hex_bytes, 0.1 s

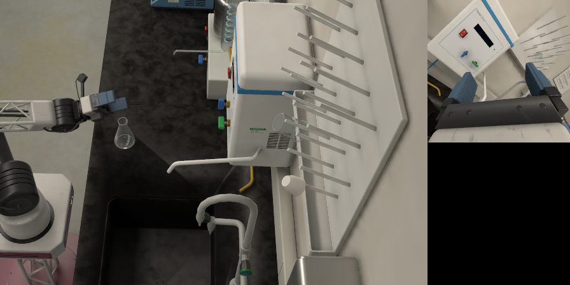R -219 1537 1239, 93 -34 10, -27 -85 -45, 94. Camera 2052, 5 82 58, 100 -6 0

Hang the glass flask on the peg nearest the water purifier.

83773878F8527D38AC00A
